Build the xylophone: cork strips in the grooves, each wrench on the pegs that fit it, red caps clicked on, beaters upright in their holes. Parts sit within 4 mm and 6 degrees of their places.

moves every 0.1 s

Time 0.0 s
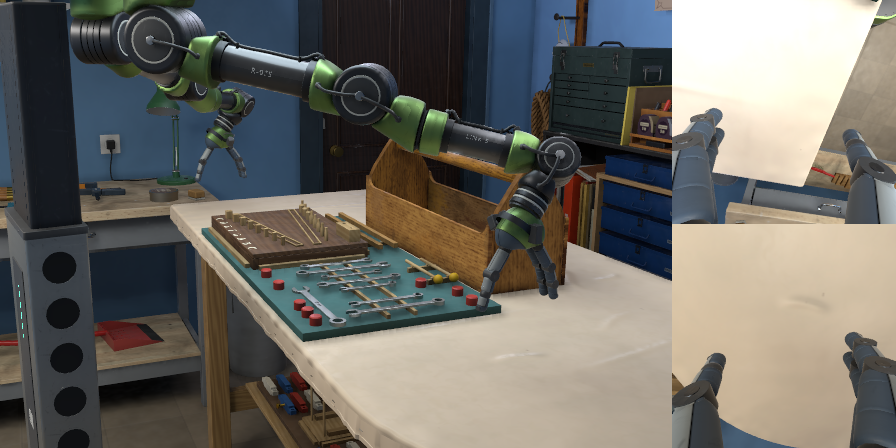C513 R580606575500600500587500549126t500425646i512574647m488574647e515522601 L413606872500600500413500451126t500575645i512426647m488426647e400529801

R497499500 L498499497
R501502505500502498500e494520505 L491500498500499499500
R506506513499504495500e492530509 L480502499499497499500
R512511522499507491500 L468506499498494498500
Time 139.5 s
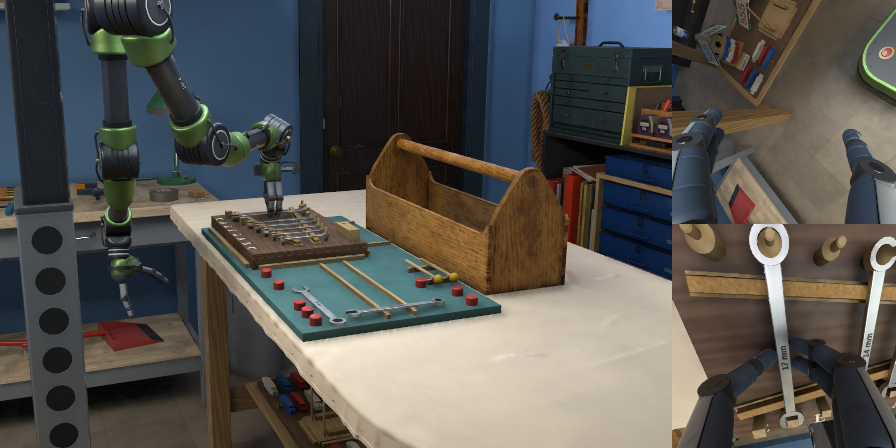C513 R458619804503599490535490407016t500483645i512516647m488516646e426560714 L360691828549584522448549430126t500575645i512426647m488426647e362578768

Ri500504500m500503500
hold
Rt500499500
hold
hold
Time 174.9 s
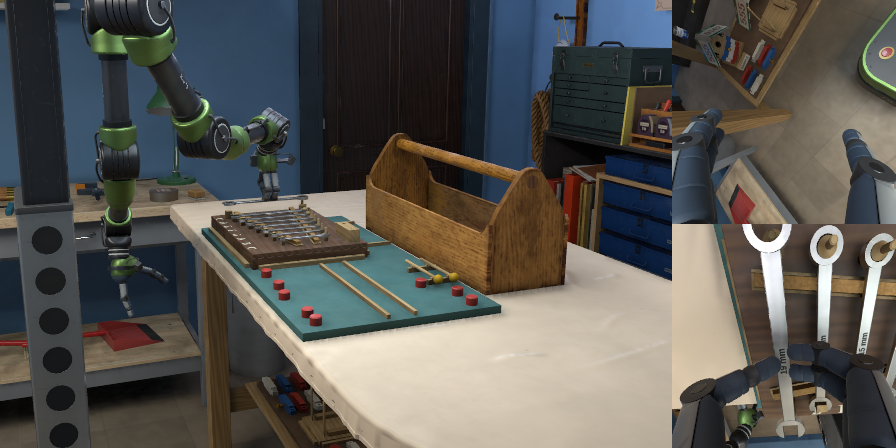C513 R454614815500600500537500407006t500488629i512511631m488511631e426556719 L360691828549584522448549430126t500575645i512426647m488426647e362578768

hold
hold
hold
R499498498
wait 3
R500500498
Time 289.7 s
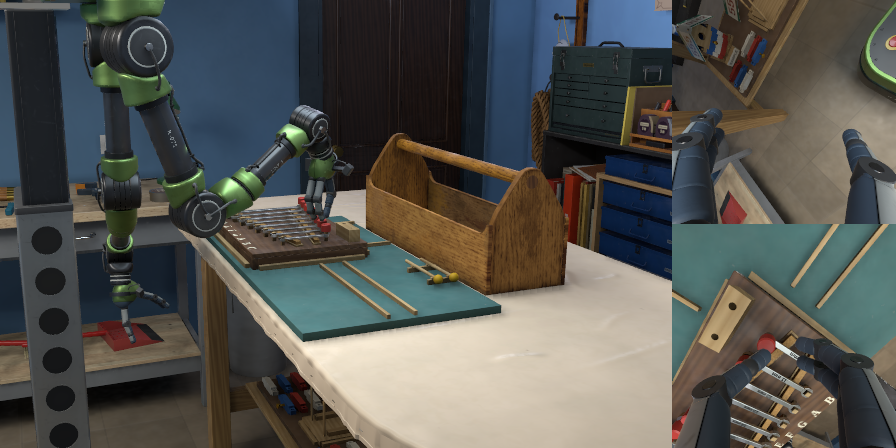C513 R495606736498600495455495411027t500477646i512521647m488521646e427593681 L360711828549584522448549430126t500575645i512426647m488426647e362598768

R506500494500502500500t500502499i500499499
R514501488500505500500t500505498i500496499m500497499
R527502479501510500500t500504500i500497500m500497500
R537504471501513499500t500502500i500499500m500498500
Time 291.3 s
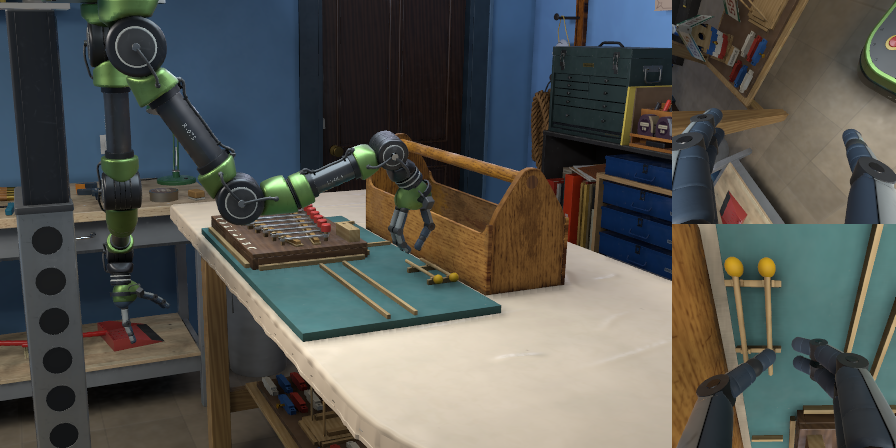C513 R547616699499600500411499454018t500482645i512517647m488517647e452583674 L360711828549584522448549430126t500575645i512426647m488426647e362598768

R522512482500508498500
R513511489500505499500
R507508494
R503506497
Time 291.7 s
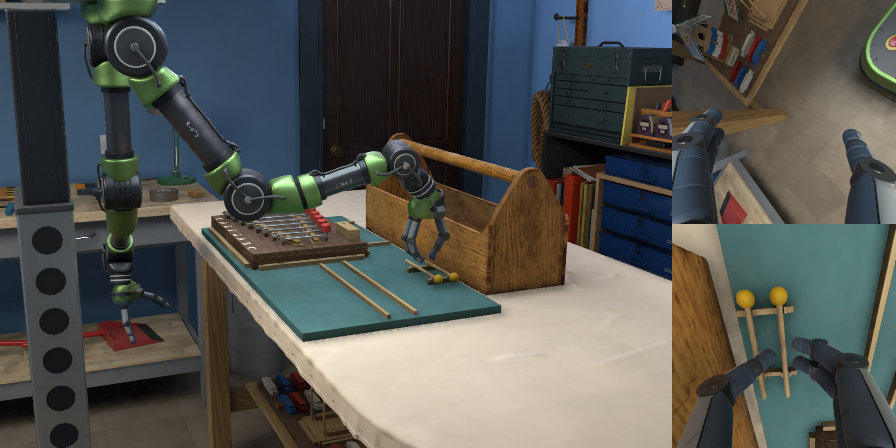C513 R555621693499600500407499463018t500482645i512517647m488517647e455581673 L360711828549584522448549430126t500575645i512426647m488426647e362598768

R501504498500501499500
R500502499
hold
R499499500
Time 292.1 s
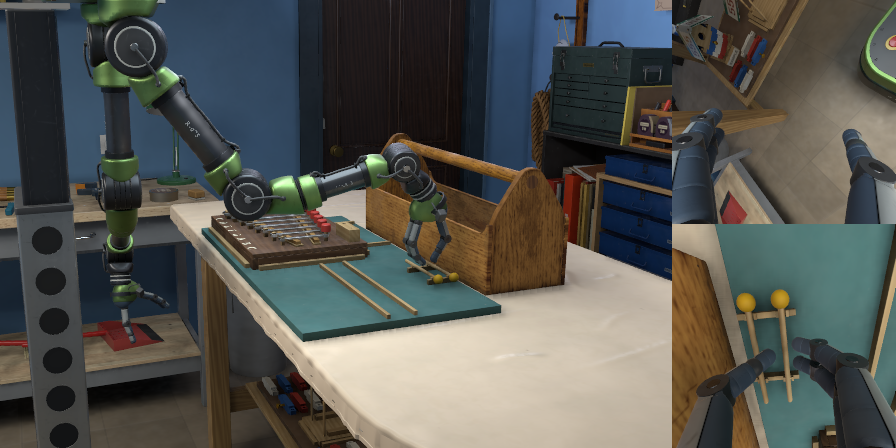C513 R556622693500600500407500463018t500482645i512517647m488517647e455581673 L360711828549584522448549430126t500575645i512426647m488426647e362598768

hold
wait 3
R499508499
R499515498
R499520498
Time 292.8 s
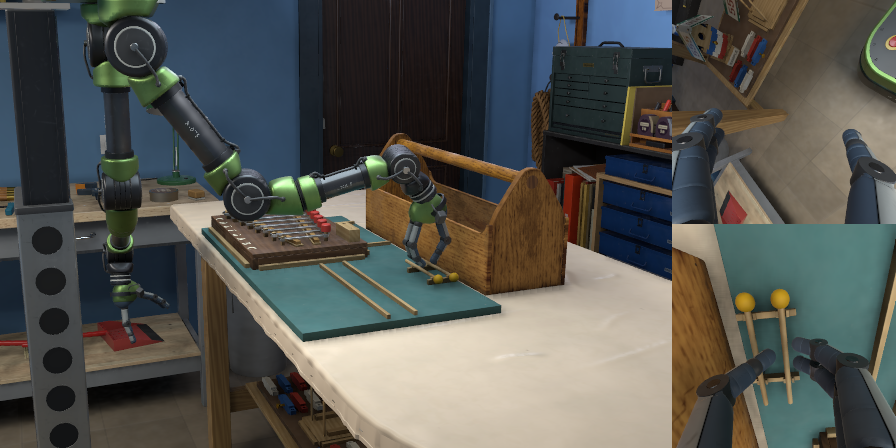C513 R556624693500600500407500463018t500482645i512517647m488517647e455581673 L360711828549584522448549430126t500575645i512426647m488426647e362598768

R499517498
R499513499
R499508500t500503500i500496500m500496500
R499505500t500504500i500495500m500495500
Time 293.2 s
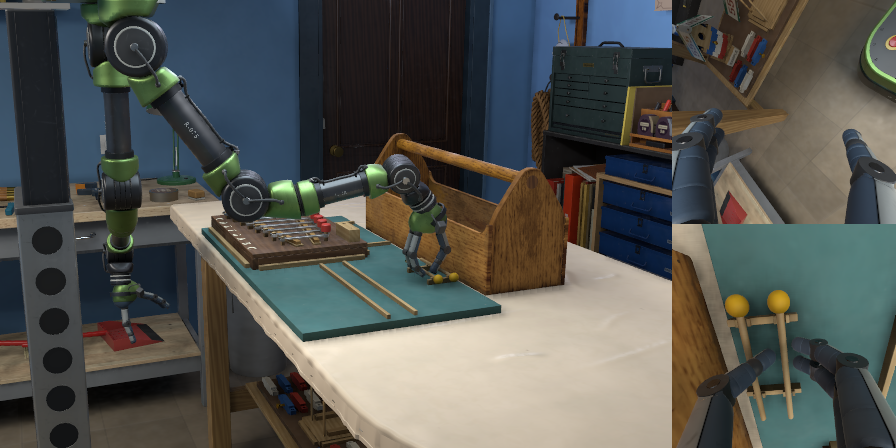C513 R556628692500600500407500463017t500482645i512517647m488517647e454582672 L360711828549584522448549430126t500575645i512426647m488426647e362598768

Rt500504500i500495500m500495500
Rt500504500i500495500m500495500
Rt500504500i500495500m500495500
Rt500504500i500495500m500495500
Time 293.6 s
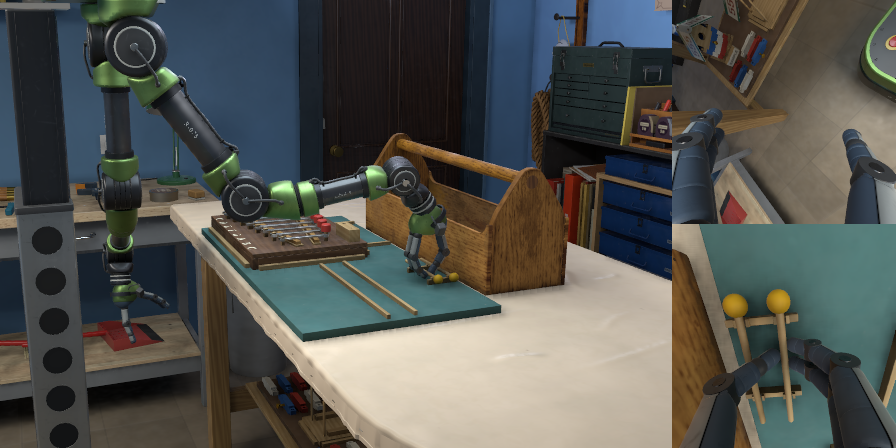C513 R555630692500600500407500463006t500488645i512511647m488511647e454582672 L360711828549584522448549430126t500575645i512426647m488426647e362598768

Rt500502501i500500499m500500499
Rt500502499i500497498m500497498
Rt500506497i500495497m500494497
Rt500508496i500492497m500492497
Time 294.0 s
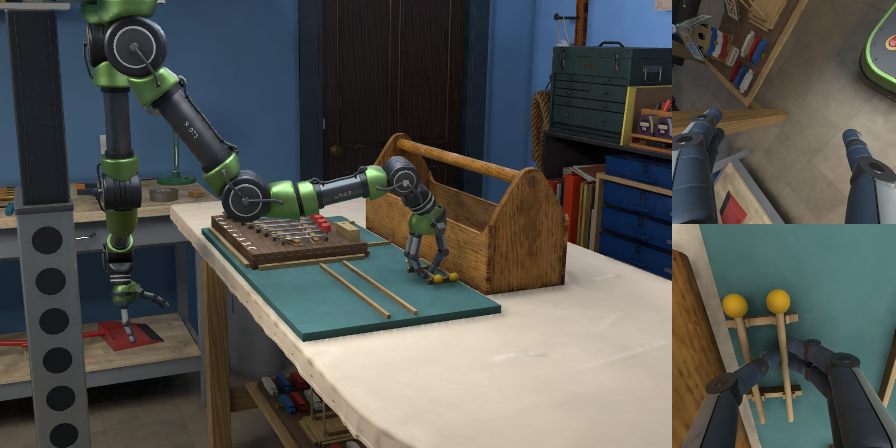C513 R555630692500600500407500463005t500489646i512511647m488511647e454582672 L360711828549584522448549430126t500575645i512426647m488426647e362598768

R500497500
R499487500
R498474502499498500500
R492459509495493498500
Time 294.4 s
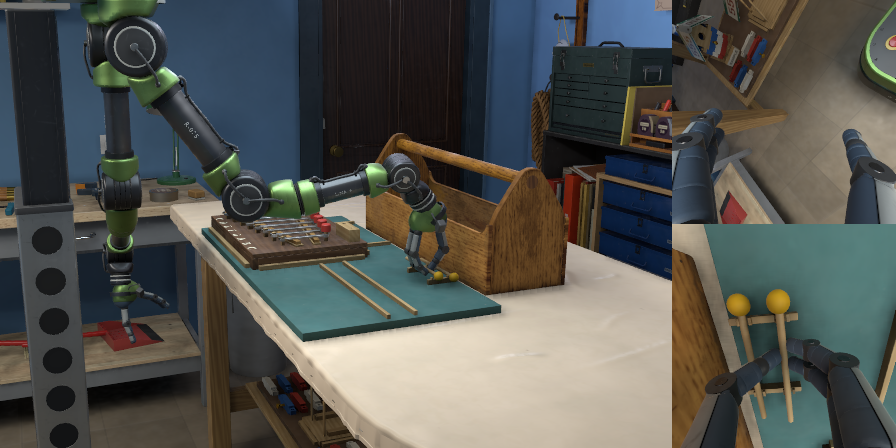C513 R556628692500600500407500463003t500489645i512510646m488510646e454582672 L360711828549584522448549430126t500575645i512426647m488426647e362598768

R485449518489486495500
R476446529482478490500
R468447539477471485500
R462454545475466481500
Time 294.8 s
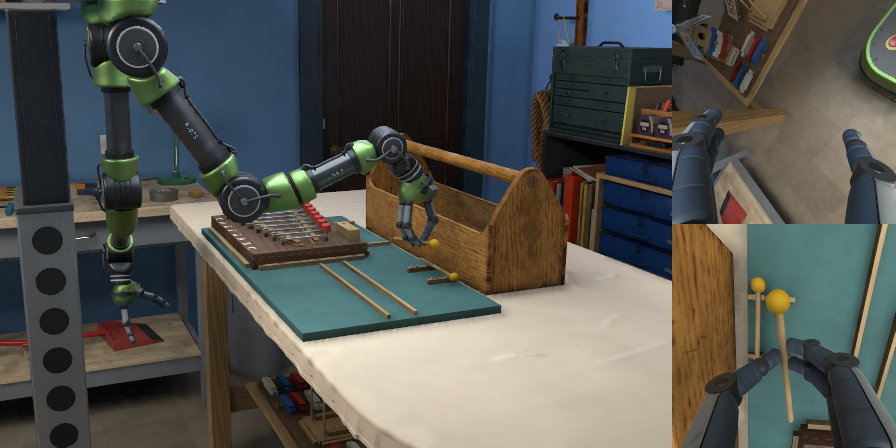C513 R550611700511598485416501445003t500489645i512510646m488510646e450584677 L360711828549584522448549430126t500575645i512426647m488426647e362598768

R459459548475463478500
R459465548476462475500
R459470547479461472500
R459474547482461469500
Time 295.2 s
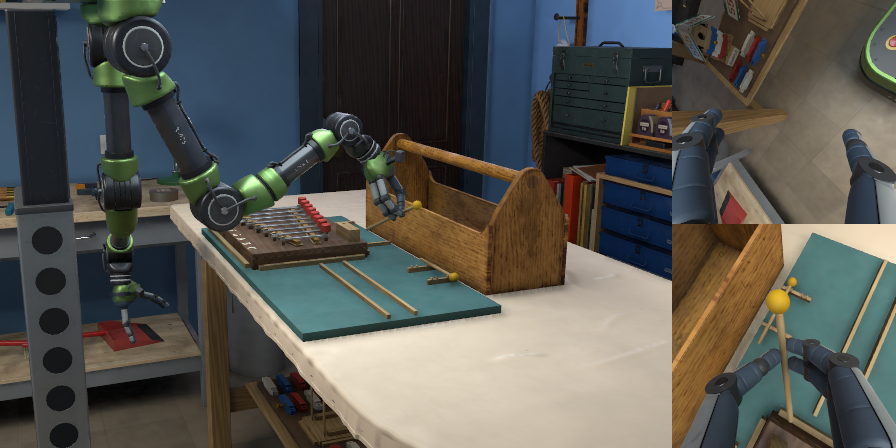C513 R539599715544585472445501416003t500489645i512510646m488510646e435590681 L360711828549584522448549430126t500575645i512426647m488426647e362598768

R458477546486461467500
R458479545489461466500
R459481544493461465500
R460484544497461464500
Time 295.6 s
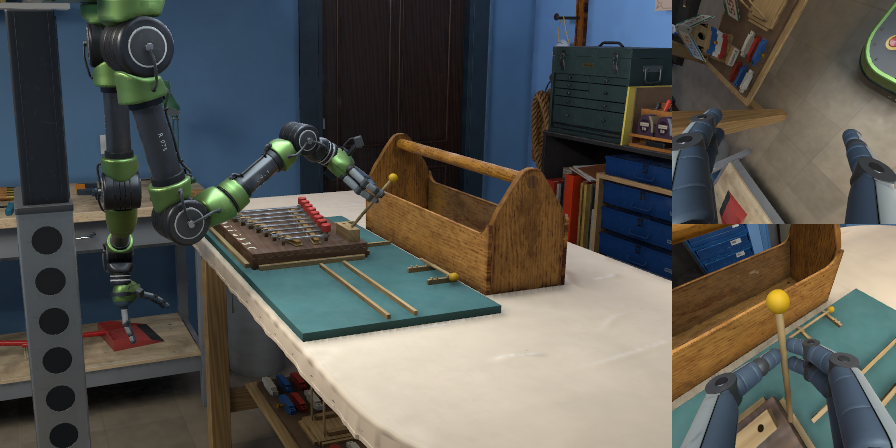C513 R527591730580559489486500401003t500489645i512510646m488510646e416596674 L360711828549584522448549430126t500575645i512426647m488426647e362598768

R461486544501461464500
R463488541505463466500
R466490537508465469500
R472493531509471474500
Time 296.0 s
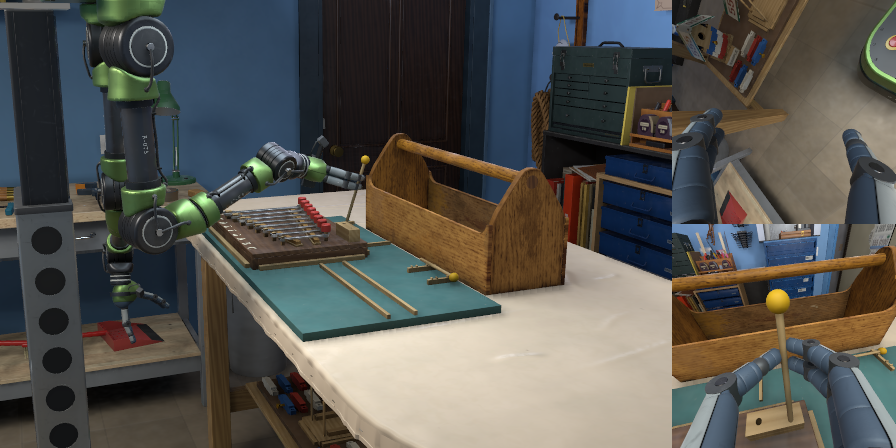C513 R515587745593526527528500404003t500489645i512510646m488510646e402598664 L360711828549584522448549430126t500575645i512426647m488426647e362598768

R478496524509476479500
R485498517508483484500
R490499512506488489500
R494500507504492493500
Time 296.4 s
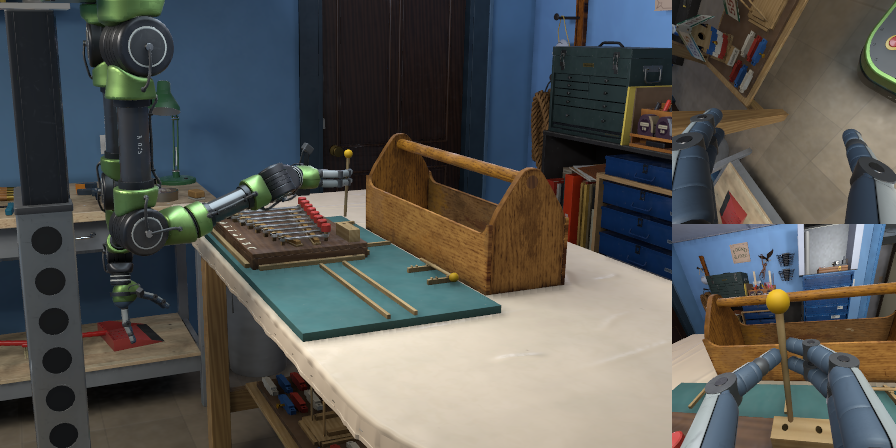C513 R509585753588504548548500412003t500489645i512510646m488510646e399597662 L360711828549584522448549430126t500575645i512426647m488426647e362598768

R496500504502495496500
hold
hold
R499500500
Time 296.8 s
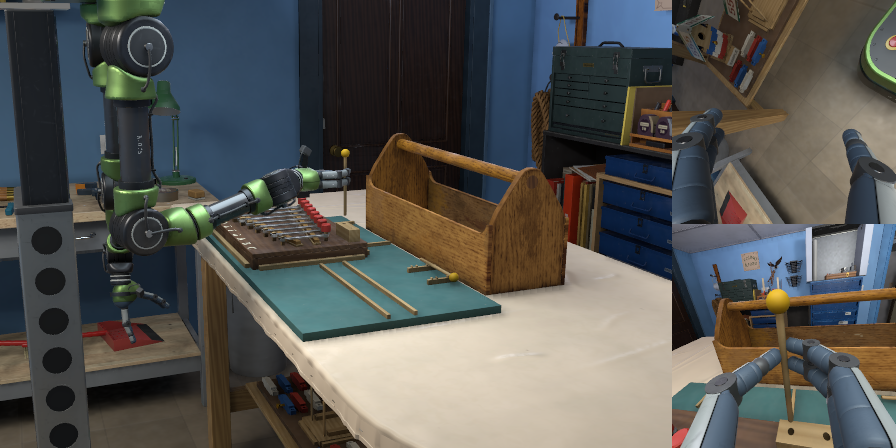C513 R508585754585501552552500415003t500489645i512510646m488510646e399597662 L360711828549584522448549430126t500575645i512426647m488426647e362598768

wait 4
R499500499
R498502499
R498505499
R498506499
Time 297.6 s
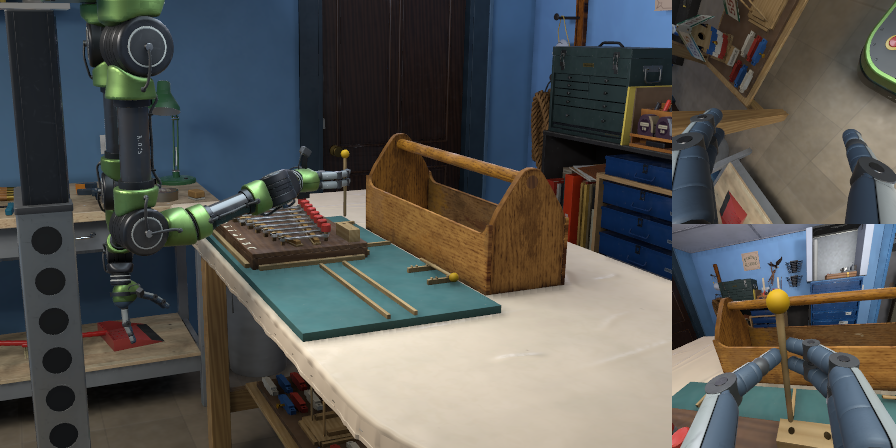C513 R508586754585501552552500415003t500489645i512510646m488510646e399597662 L360711828549584522448549430126t500575645i512426647m488426647e362598768

R498507499
R498507499
R498507499
R498506499
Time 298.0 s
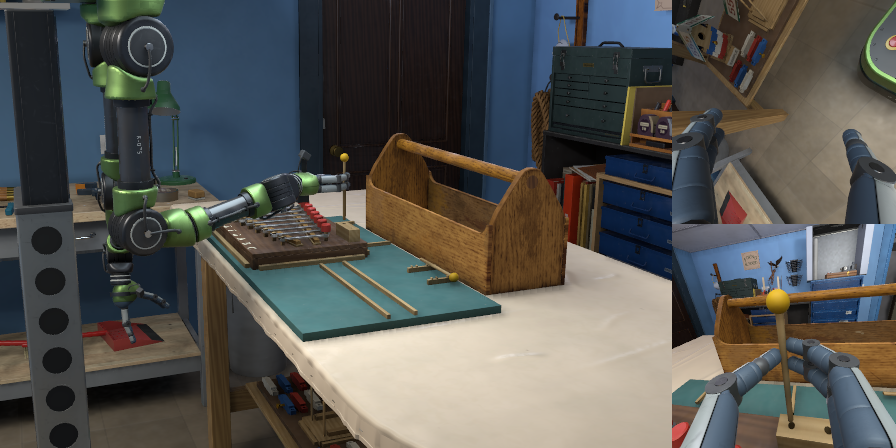C513 R507588754585501552552500415003t500489645i512510646m488510646e398597661 L360711828549584522448549430126t500575645i512426647m488426647e362598768

R499506499
R499507499
R499507499
R499507499
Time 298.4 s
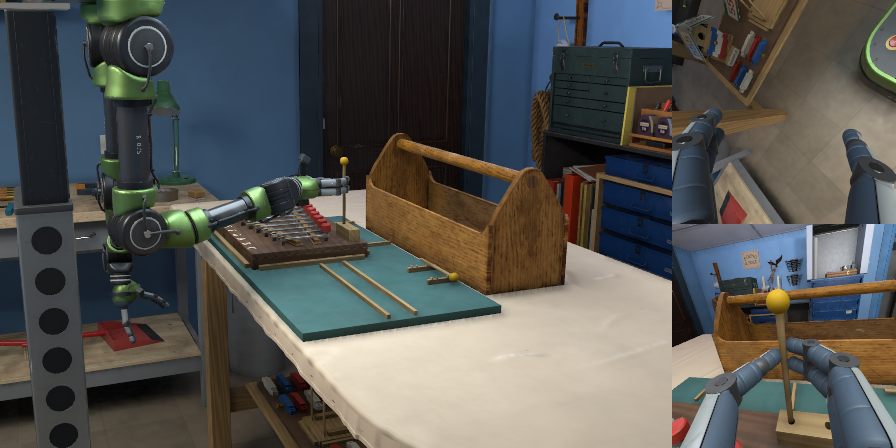C513 R507591754585501552552500415003t500489645i512510646m488510646e398597661 L360711828549584522448549430126t500575645i512426647m488426647e362598768

R499506499
R499506499501500499500t500507496i500494498
R499507499
R498507499
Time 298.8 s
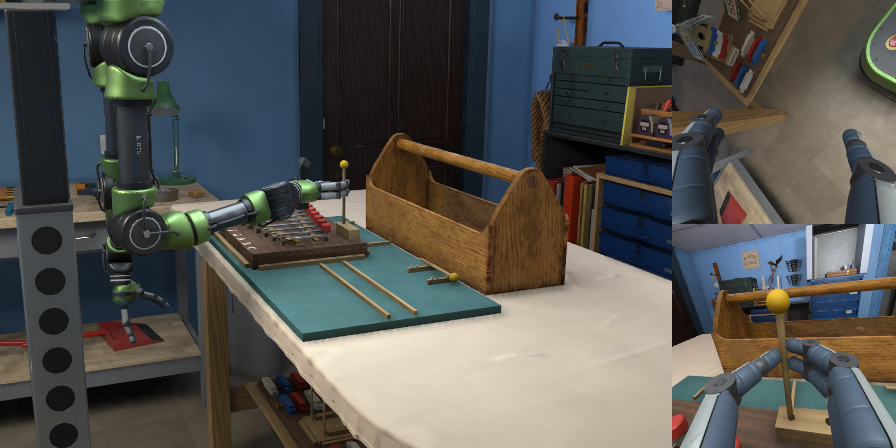C513 R507593754585500552552500415003t500490644i512510646m488510646e398597661 L360711828549584522448549430126t500575645i512426647m488426647e362598768

R498507499500500499500
R498507499
R498507499500500499500
R498506499
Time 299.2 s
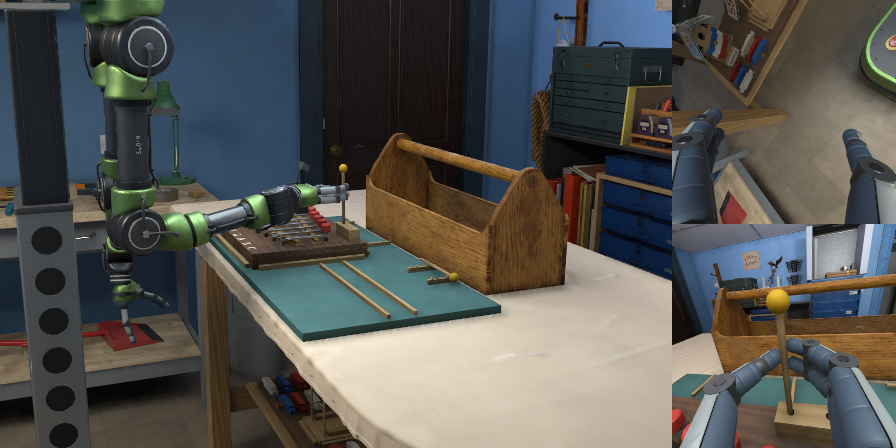C513 R507595754585499552552499415003t500490644i512510646m488510646e398597661 L360711828549584522448549430126t500575645i512426647m488426647e362598768

R498506499500500499500
R498506499
R499506499
R499506499
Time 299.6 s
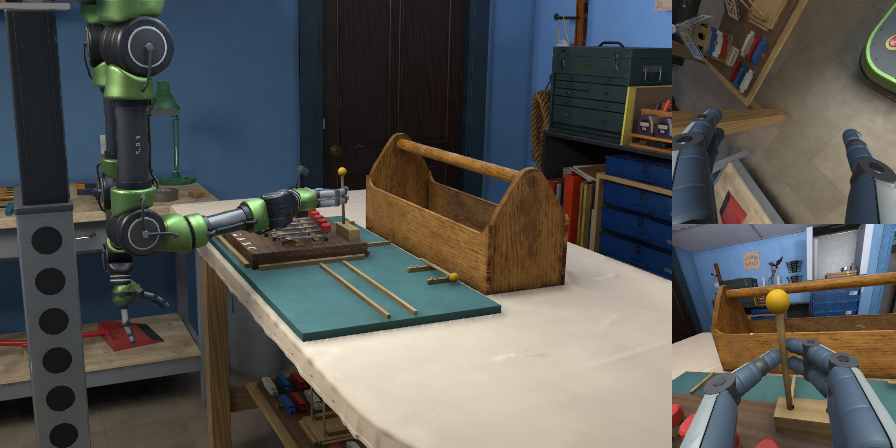C513 R507598754585498552552499415003t500490644i512510646m488510646e397597661 L360711828549584522448549430126t500575645i512426647m488426647e362598768

R499505499
hold
Rt500504499i500497499m500496499
Rt500501500i500499500m500499500
Rt500499500i500501500m500501500
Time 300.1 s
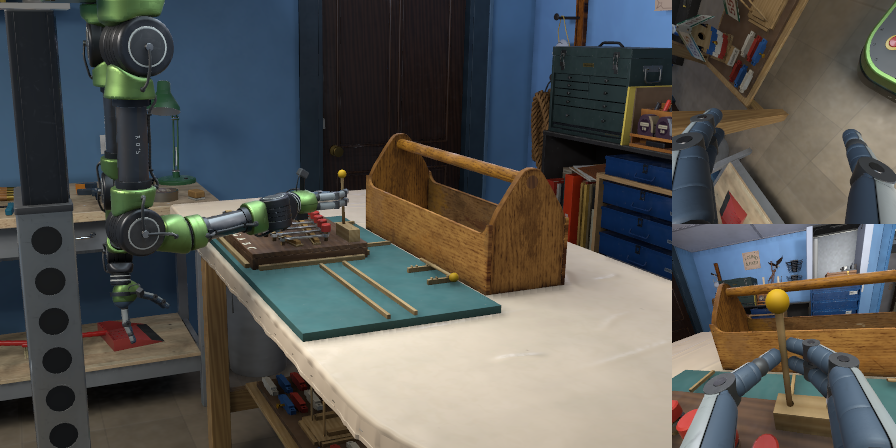C513 R506599754585498552552499415004t500489644i512510647m488510647e397597661 L360711828549584522448549430126t500575645i512426647m488426647e362598768

Rt500497500i500503500m500503500
Rt500496500i500504500m500504500
Rt500494500i500506500m500506500
hold
Rt500497501i500504500
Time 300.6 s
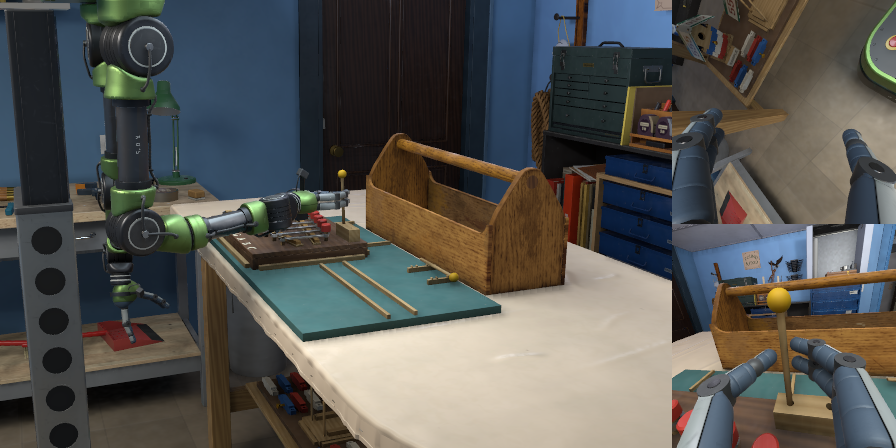C513 R506599754585498552552499415015t500484644i512515647m488515647e397597660 L360711828549584522448549430126t500575645i512426647m488426647e362598768

hold
Rt500499501
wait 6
R499499499
Rt500504500i500495500m500495500
Rt500505500m500494500
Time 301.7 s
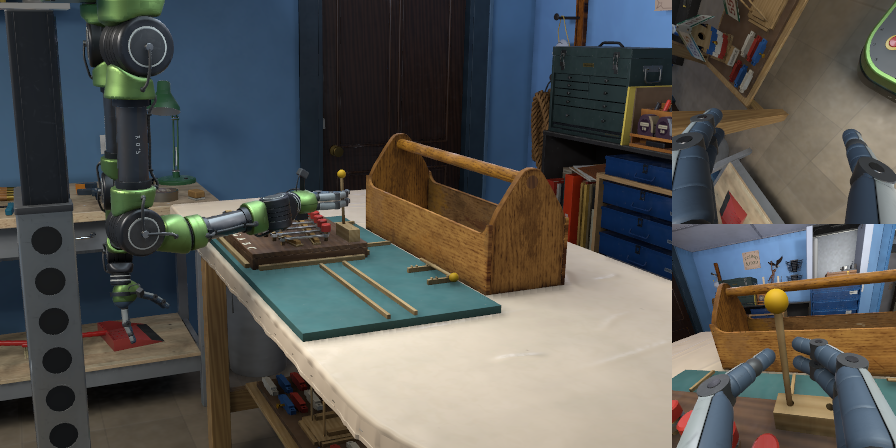C513 R506599754585498552552499415016t500483646i512516647m488516647e397597660 L360711828549584522448549430126t500575645i512426647m488426647e362598768

Rt500505500i500494500m500494500
Rt500505500i500494500m500494500
Rt500505500i500494500m500494500
Rt500505500i500494500m500494500
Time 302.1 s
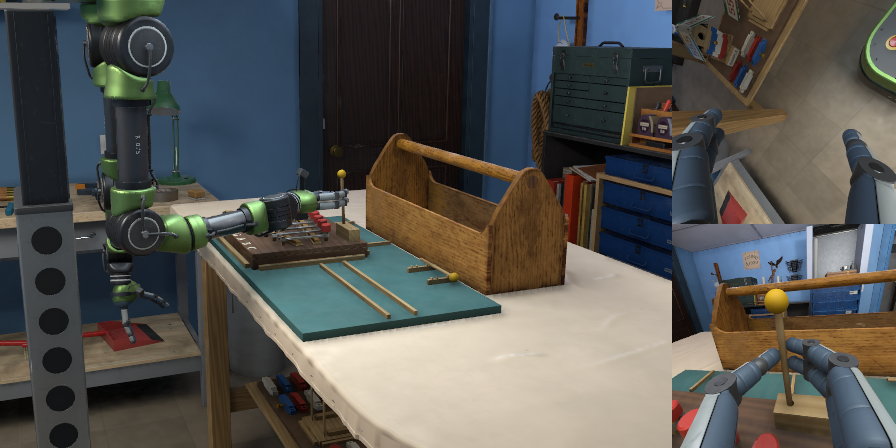C513 R506599754585498552552499415005t500488646i512510647m488510648e397597660 L360711828549584522448549430126t500575645i512426647m488426647e362598768

Rt500500499i500497499m500499499
Rt500504498i500497498m500496498
Rt500508496i500495497m500494496
R499499499t500511496i500494498m500492497
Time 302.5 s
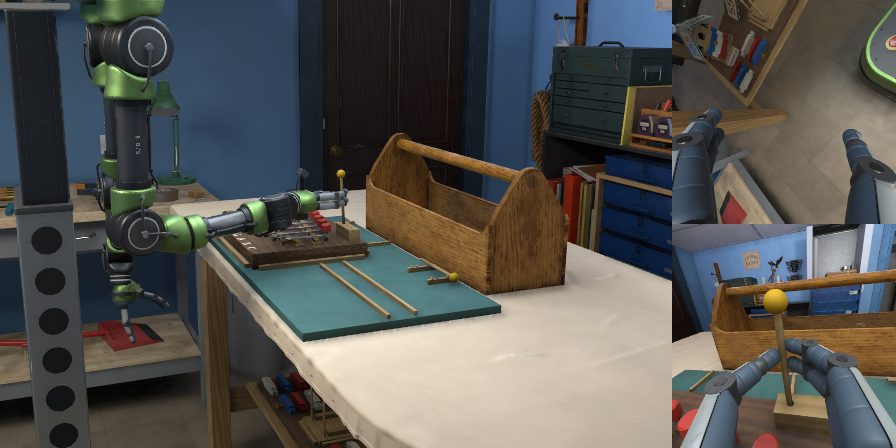C513 R506599754585498552552499415003t500488645i512509647m488509647e397597660 L360711828549584522448549430126t500575645i512426647m488426647e362598768

Rt500510496i500494498
R499498499m500492497
R499497499t500508497i500493497
hold
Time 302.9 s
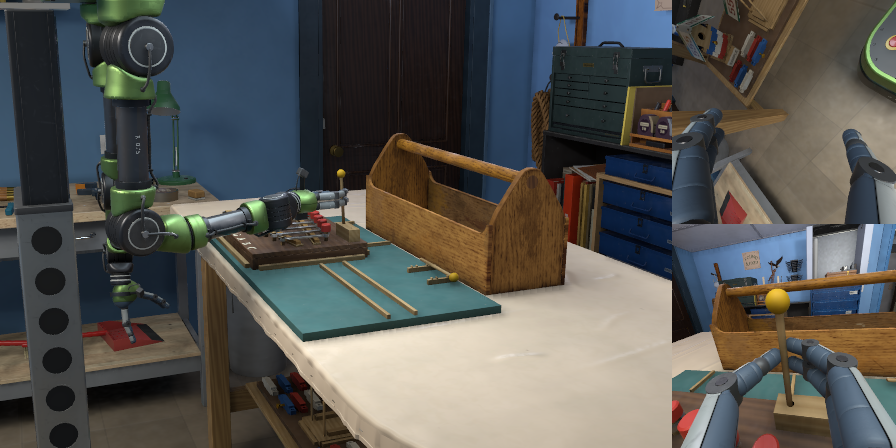C513 R506598754585498552552499415003t500490645i512509647m488510647e397597660 L360711828549584522448549430126t500575645i512426647m488426647e362598768

hold
R499498499
hold
R499499499
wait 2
R500500500500500501500
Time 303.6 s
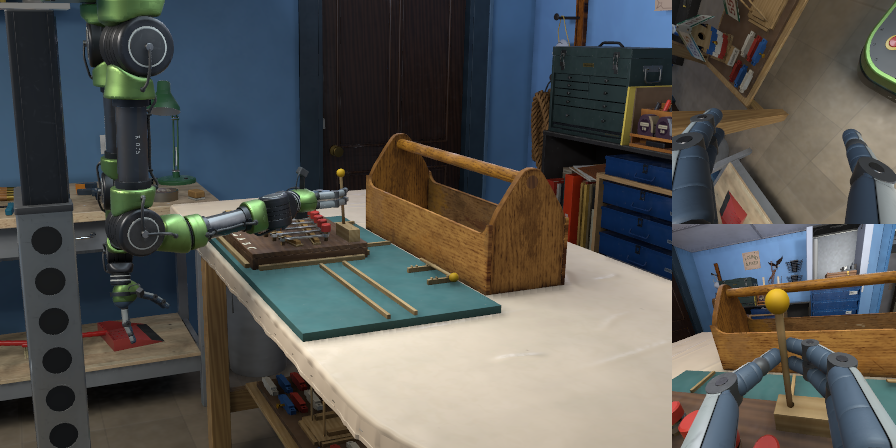C513 R506598754585498552552499415003t500490645i512509647m488510647e397597660 L360711828549584522448549430126t500575645i512426647m488426647e362598768

R501500500499500503500
R502501500
R501501500499500503500
hold
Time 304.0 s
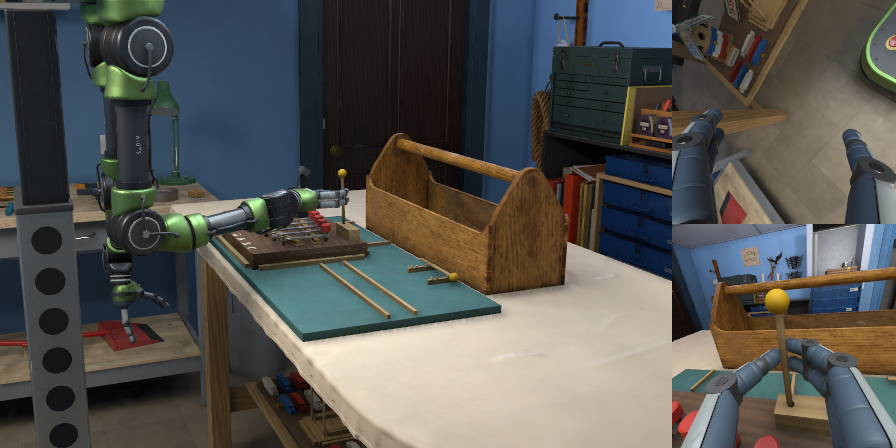C513 R507598754585501552552499415003t500490645i512509647m488510647e398597661 L360711828549584522448549430126t500575645i512426647m488426647e362598768

Rt500506498i500494498m500493497
Rt500502499i500498499m500498499
Rt500499500i500501500m500501500
Rt500498500i500502500m500502500
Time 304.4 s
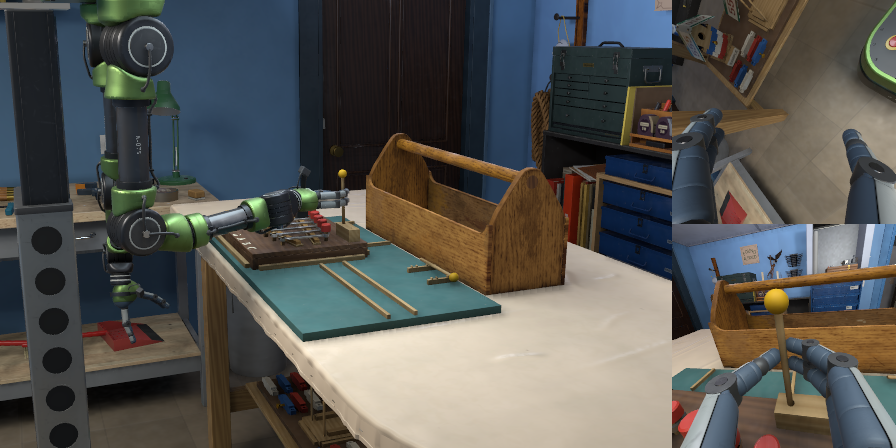C513 R507599755585502552552500415004t500489645i512510647m488510647e398597661 L360711828549584522448549430126t500575645i512426647m488426647e362598768

Rt500497500i500503500m500503500
Rt500496500i500504500m500504500
Rt500494500i500507500m500507500
Rm500506499
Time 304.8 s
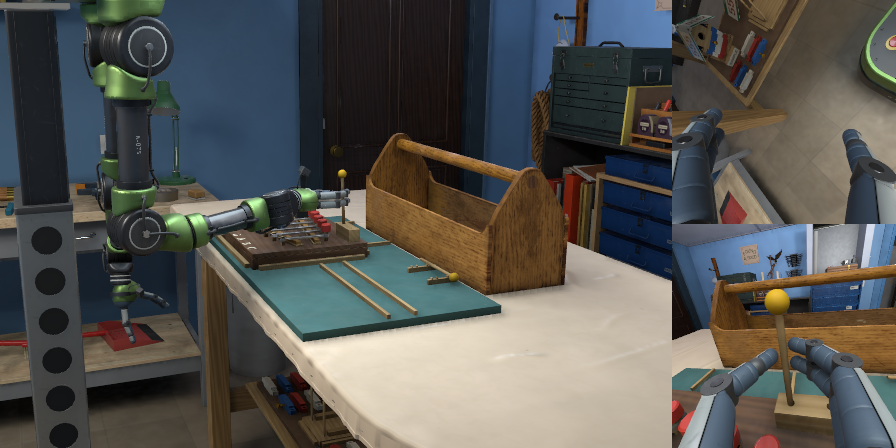C513 R507599755585502552552500415013t500484645i512514647m488515647e398597661 L360711828549584522448549430126t500575645i512426647m488426647e362598768

Rm500504499
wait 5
Rm500499500
hold
hold
R498500499
R497499498t500504500i500495499m500496500
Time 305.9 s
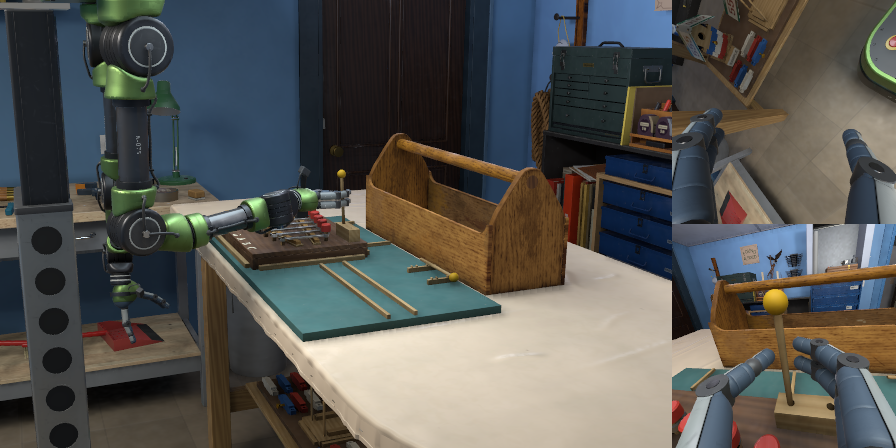C513 R507599755585502552552500415020t500481645i512518647m488518646e398597661 L360711828549584522448549430126t500575645i512426647m488426647e362598768

Rt500505500i500494499
Ri500494500m500495500
Rt500505500i500495500m500495500
Rt500505500i500495500m500495500
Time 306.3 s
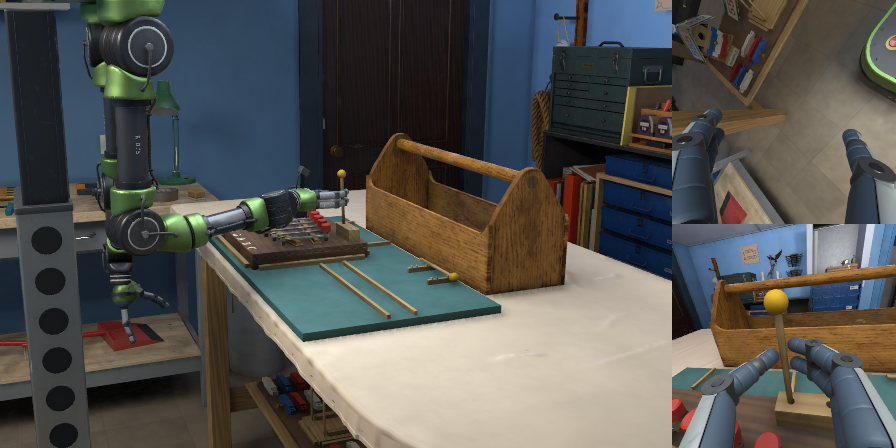C513 R506599754585502552552500415009t500486645i512512647m488513646e397597660 L360711828549584522448549430126t500575645i512426647m488426647e362598768

Rt500505500i500495500m500495500
Rt500499500i500498500m500498500
Rt500503499i500498499m500498499
Rt500507497i500496498m500496498
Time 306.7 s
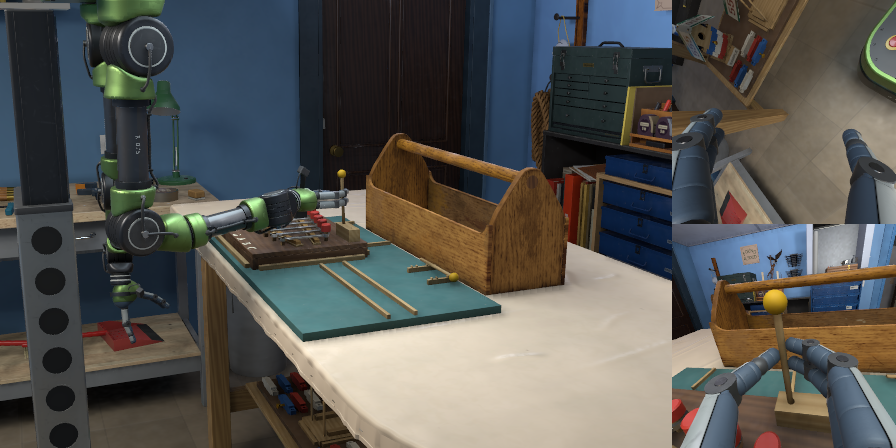C513 R506599754585502552552500415006t500487646i512510647m488511647e397597660 L360711828549584522448549430126t500575645i512426647m488426647e362598768

Rt500510495i500494497m500494497
Rt500509496
R499498499i500493497m500493497
R499497499
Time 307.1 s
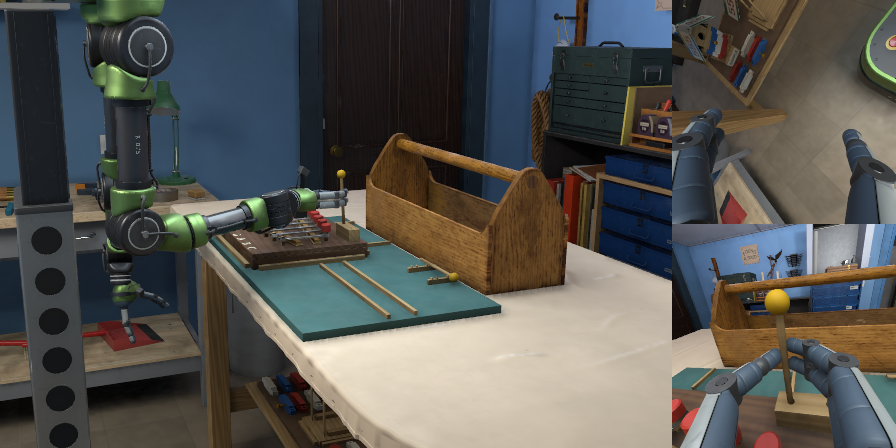C513 R506599754585502552552500415003t500490645i512510647m488511646e397597660 L360711828549584522448549430126t500575645i512426647m488426647e362598768

hold
hold
hold
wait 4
R500499500500500501500
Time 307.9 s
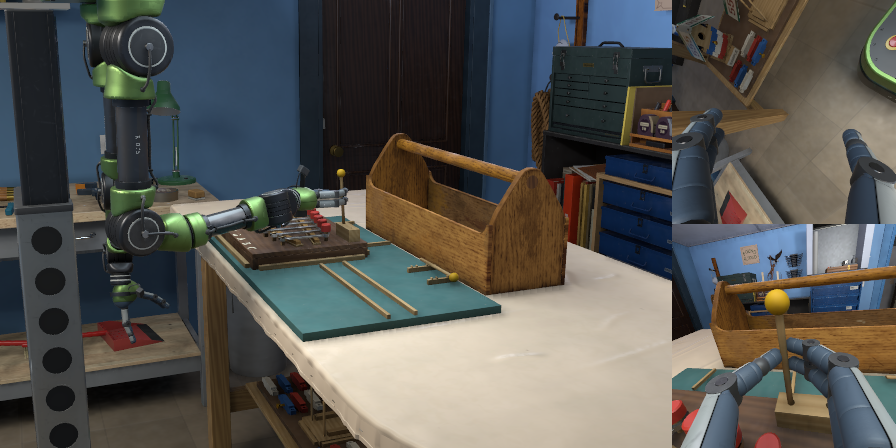C513 R506598754585502552552500415003t500490645i512510647m488511646e397597660 L360711828549584522448549430126t500575645i512426647m488426647e362598768

R501500500500500503500
R501500500499500503500
R501501500
hold
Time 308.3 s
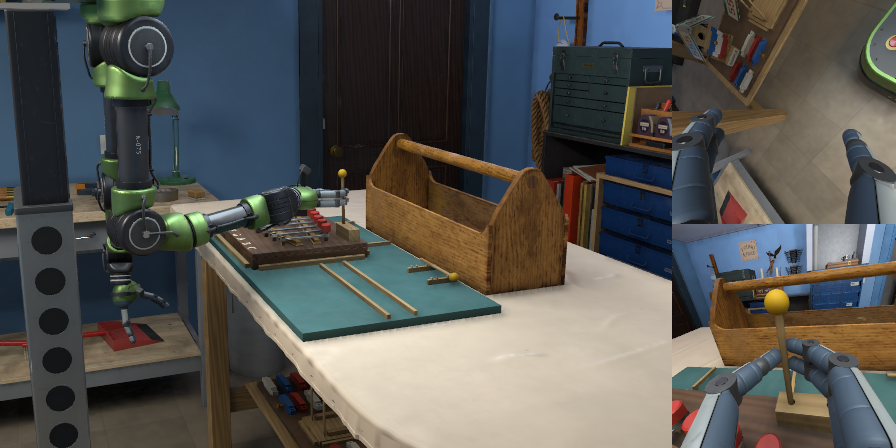C513 R507598755585505552552500415003t500490645i512510647m488511646e398597661 L360711828549584522448549430126t500575645i512426647m488426647e362598768

R500501499500500501500t500505498i500494498m500494498
Rt500502499i500498499m500498499
R499500499t500499500i500501500m500501500
Rt500498500i500502500m500502500
Rt500497500i500503500m500503500
Rt500496500i500504500m500504500
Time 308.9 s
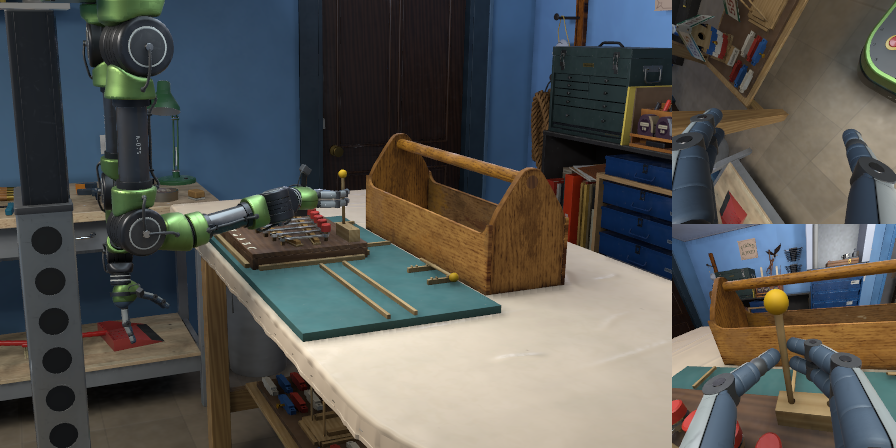C513 R507599755585506552552501415009t500487645i512512647m488513647e398597661 L360711828549584522448549430126t500575645i512426647m488426647e362598768

Rt500494500i500506500m500505500
hold
hold
hold
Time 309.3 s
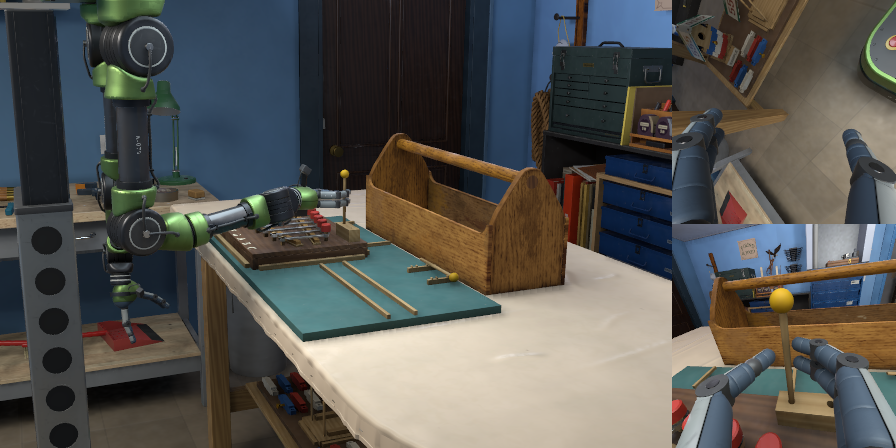C513 R507599755585506552552501415019t500482645i512517647m488517647e398597661 L360711828549584522448549430126t500575645i512426647m488426647e362598768

Ri500501500m500501500
hold
hold
Rt500499501
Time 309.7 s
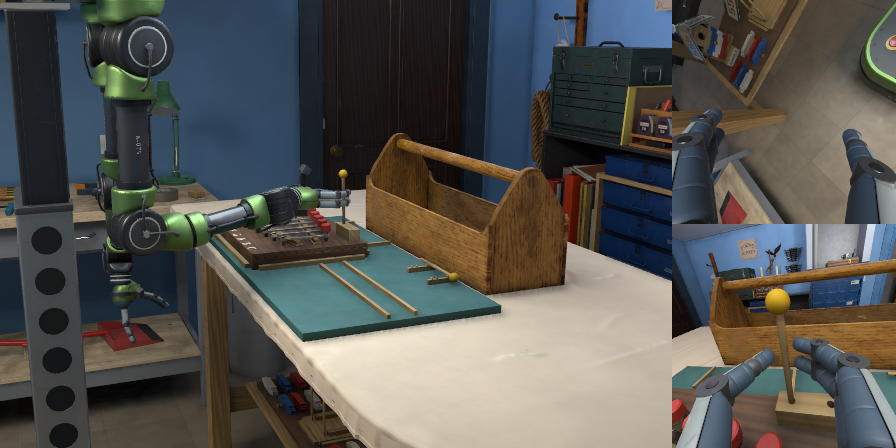C513 R507599755585506552552501415019t500481645i512518647m488518647e398597661 L360711828549584522448549430126t500575645i512426647m488426647e362598768

hold
hold
hold
hold
